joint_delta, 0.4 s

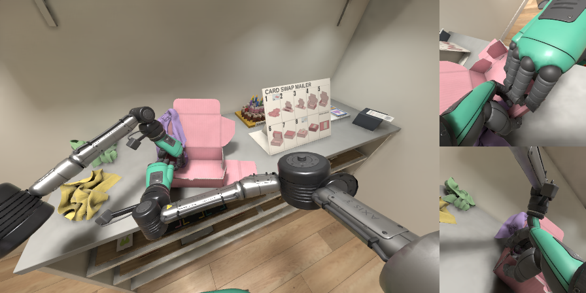R joints 77 3 -102 98 -4 -89 99, 484 156 68, 55 7 -83, 83 12 55, 36, tips 15 22 124, 21 73 126, 4 72 125, -12 72 121, -28 74 109. L joints 68 29 -56 72 79 -88 -65, 557 140 43, 5 27 -96, 14 95 27, 28, tips 14 -23 125, 23 -66 125, 6 -66 124, -10 -42 58, -22 -41 52. Torso joints 230. Base. Head -6 33. Camera 148 -9 489, 75 -8 -66, -10 -99 1

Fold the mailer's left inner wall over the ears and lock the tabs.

R498498500493506510498496t500500500i499497500m502497501r500500500l500500500 L524480478501474477521521t502508500i500489501m500488501r500503506l501502505 B500500500 E501500
